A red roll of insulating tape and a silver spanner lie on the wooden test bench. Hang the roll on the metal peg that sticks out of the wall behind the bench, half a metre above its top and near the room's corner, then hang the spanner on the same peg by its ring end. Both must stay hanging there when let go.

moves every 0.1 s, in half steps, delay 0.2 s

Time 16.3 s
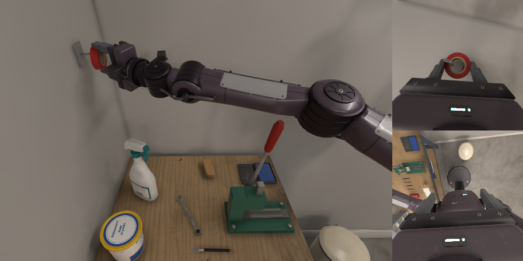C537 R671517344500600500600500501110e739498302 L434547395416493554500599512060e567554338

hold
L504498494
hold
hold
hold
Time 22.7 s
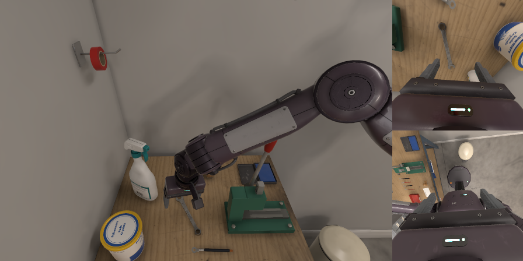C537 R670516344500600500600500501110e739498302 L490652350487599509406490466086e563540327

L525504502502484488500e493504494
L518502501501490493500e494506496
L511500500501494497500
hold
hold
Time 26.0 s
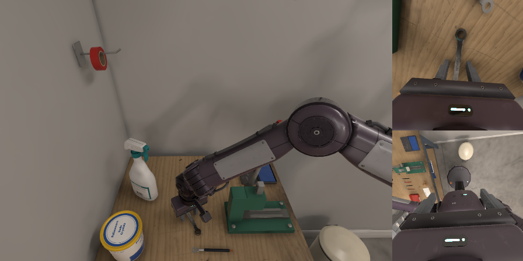C537 R670517344500600500600500501110e739498302 L493674352495599510412501453031e555555325

hold
hold
L504492498
L503486497
L503472497
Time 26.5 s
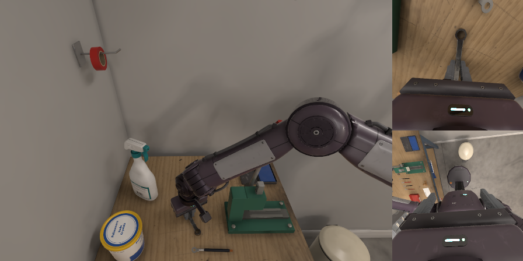C537 R670517344500600500600500501110e739498302 L493674352495599510412501453012e555555325

L504452494
L508432492498502501500
L507414491496504502500
L505406491492514506500
L503408492483526512500
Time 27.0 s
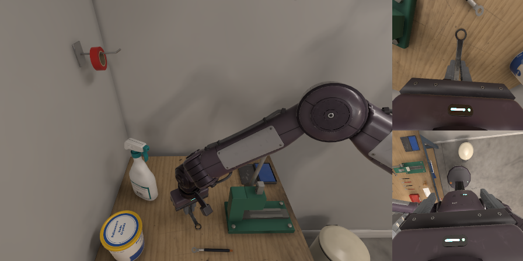C537 R670517344500600500600500501110e739498302 L494659351495599509411499454012e560543325

L501414497477534517500e560470548
L501420502476538519500
L499426507475538522500
L498426510475538522500
L498424512477538523500
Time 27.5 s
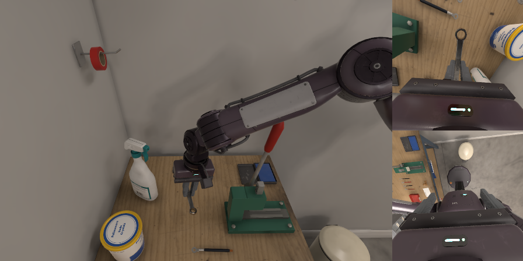C537 R670517344500600500600500501110e739498302 L494636351479598493403478486012e577533336

L497424512477538523500
L496424517477538523500
L494424522479538522500
L494424527478540520500
L496422526477540518500
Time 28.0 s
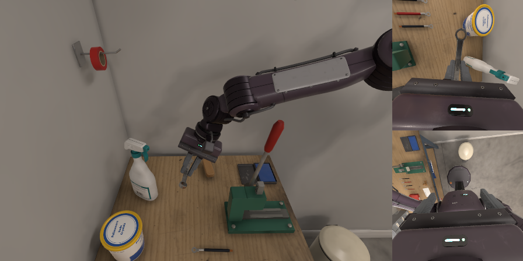C537 R671517344500600500600500501110e739498302 L492615356455588485413460528012e597532345

L496420530477540518500
L495418533479538516500
L493418534476538515500
L492416536475538513500
L491418539475536513500
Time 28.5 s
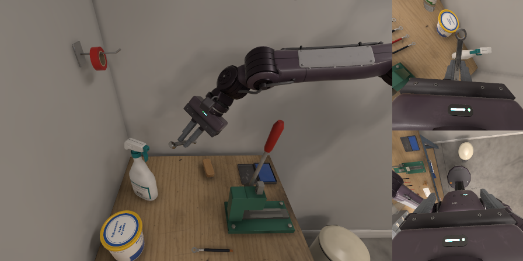C537 R671517344500600500600500501110e739498302 L490594366436576488438459567012e609534349

L489418540472534512500
L488418542472534512500
L482416545472534512500
L479418546472534512500
L474422546473534514500
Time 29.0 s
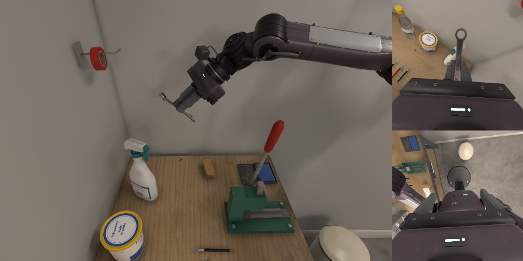C537 R670517344500600500600500501110e739498302 L486571378425566493469475592012e609535349

L465426546474534516500
L455432546476534515500
L445448539481530512500
L438468527489520509500
L438488514495512504500
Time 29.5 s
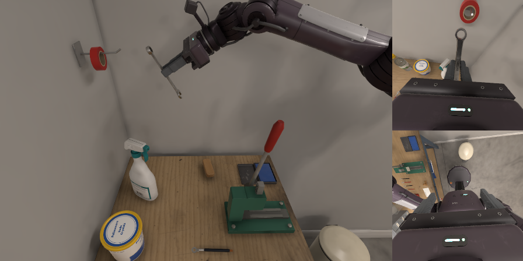C537 R671517344500600500600500501110e739498302 L475553392417555503501497600012e595535346

L447502503499506503500
L464504498
L481502497
L494498496
hold
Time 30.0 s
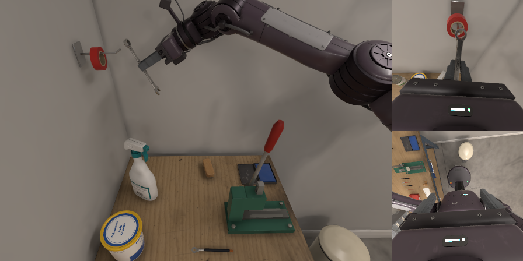C537 R670517344500600500600500501110e739498302 L461553394416554506507500600012e578538339

hold
hold
hold
hold
hold
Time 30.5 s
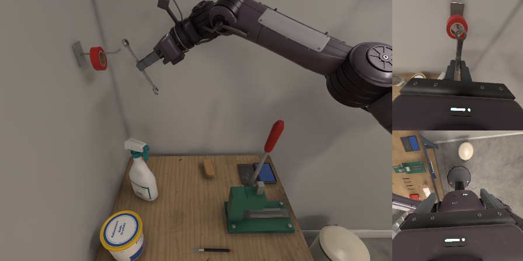C537 R670517344500600500600500501110e739498302 L461553394416553506507500600012e577538339

L507498495
L508498494
hold
hold
hold
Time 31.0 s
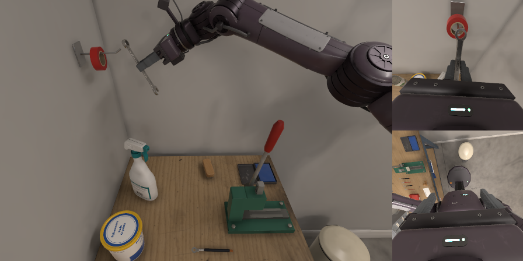C537 R670517344500600500600500501110e739498302 L461553394416553506507500600012e578538339

L500500496
L498504494
L495508493498498501500
L491510493
L486512493
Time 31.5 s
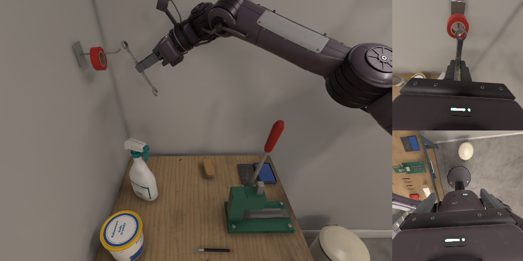C537 R670517344500600500600500501110e739498302 L460555394416553505506500600012e576539339

L482512495501500502500
L482512495501500506500
L482510495501500513500
L486508497501500517500
L488506497502500519500
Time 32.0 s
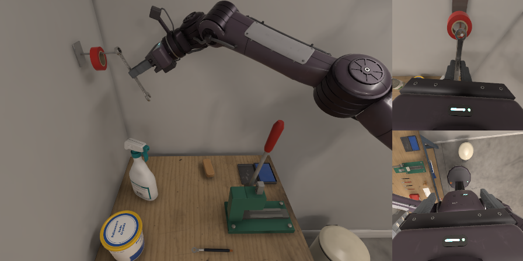C537 R670516344500600500600500501110e739498302 L453559393413550505506500600012e572543338

L486504497502500519500
L484502494500500520500
L482502493502500519500
L482502495502500519500
L483502496501500517500
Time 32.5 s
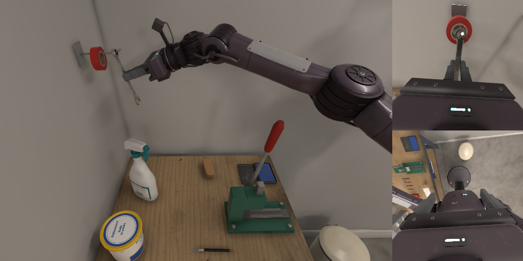C537 R671517344500600500600500501110e739498302 L448560394406533505506500600012e577550344

L486500497501500513500
L489498496501500508500
L495498493
hold
hold
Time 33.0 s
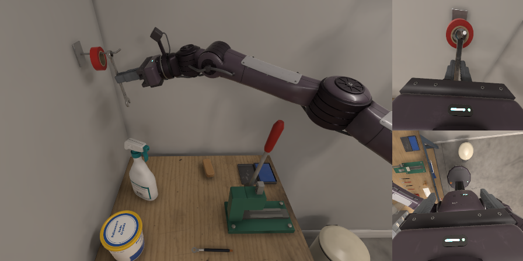C537 R670517344500600500600500501110e739498302 L443561394403524506506500600012e574555344

hold
L505498496
L505498496500500500533
hold
hold
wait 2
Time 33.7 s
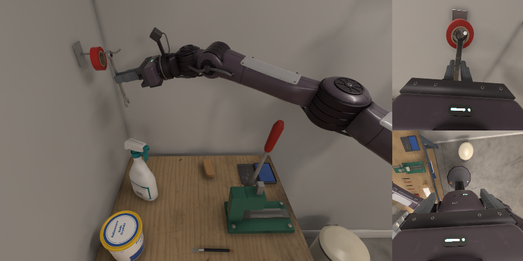C537 R670517344500600500600500501110e739498302 L443561394403524506506500600029e574555344

hold
hold
L511498495
L520498496500500500516
L535498496
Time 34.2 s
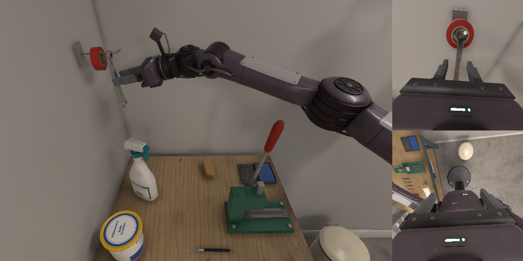C537 R670517344500600500600500501110e739498302 L444562393403524506506500600045e575555345

L550498494500500500532
L565496494
L571496493500498500537e571514533
L564498492e565516524
L551500493500500500525
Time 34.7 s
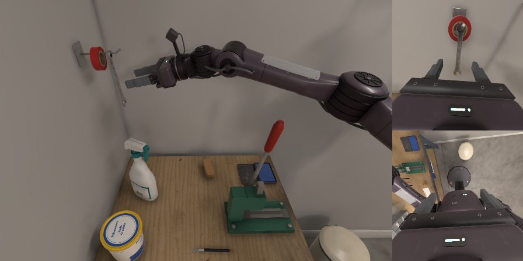C537 R671517344500600500600500501110e739498302 L458561393403524506506500600085e593556354

L534498494500500500500
L522498495
hold
hold
hold
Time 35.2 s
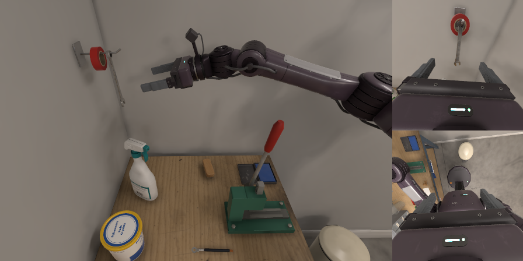C537 R670517344500600500600500501110e739498302 L466562392403524506506500600110e602557356

hold
hold
hold
L504494498
hold
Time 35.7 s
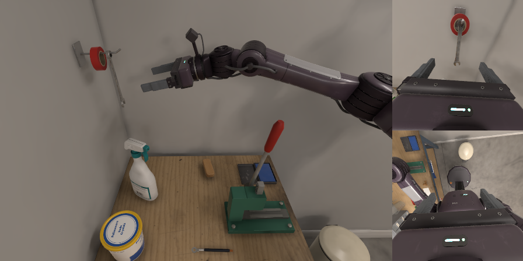C537 R670517344500600500600500501110e739498302 L466562392403524505506500600110e602557356

hold
hold
hold
hold
hold
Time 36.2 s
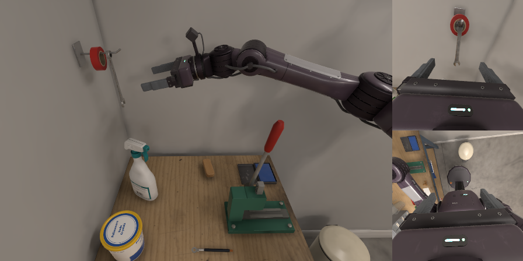C537 R670517344500600500600500501110e739498302 L466561392403524505506500600110e602557356

hold
hold
hold
hold
hold
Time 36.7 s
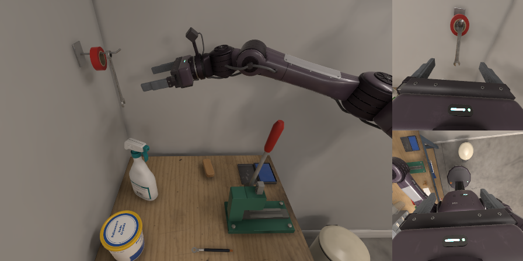C537 R670517344500600500600500501110e739498302 L466561392403524505506500600110e602557356

done
